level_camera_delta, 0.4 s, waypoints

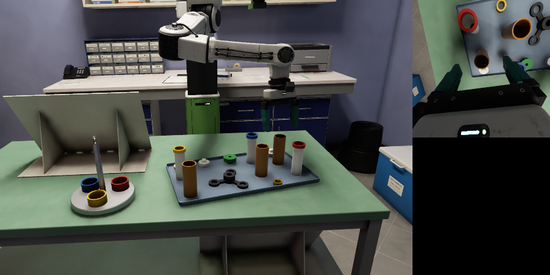R 240 331 944, 5 98 -17, -95 0 -31, 94. Base. Camera 470, -1 36 93, 100 2 0

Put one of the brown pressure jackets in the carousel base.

R499531500500500500464
